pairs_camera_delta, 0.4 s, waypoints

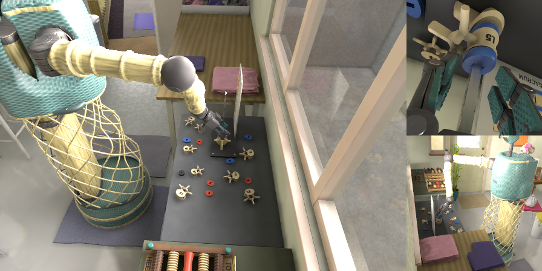R 117 -28 1478, 63 46 62, -15 -71 68, 53. Base. Camera 1171, 0 -69 -72

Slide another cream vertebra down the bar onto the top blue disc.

position x=-56 y=-42 z=-57 rotation rx=-0.1 ry=-0.1 rz=+0.1 | base forward=+0 left=+0 turn_left=+0.0
